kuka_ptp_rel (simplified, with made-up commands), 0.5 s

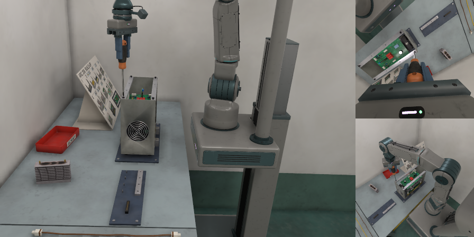R joints 107 -6 118 97 5 81 -140, 453 109 409, 0 0 -100, 50 87 0, 31. Torso joints 505. Base. Camera 320 1250 639, -6 -92 -38, -100 4 6

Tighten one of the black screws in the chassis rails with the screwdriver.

PTP_REL {A1 3.27, A2 0.51, A3 3.89, A4 0.82, A5 -0.58, A6 -0.84, A7 4.63}
GRIP(22.0)
SET_torso({t1 -1.0})
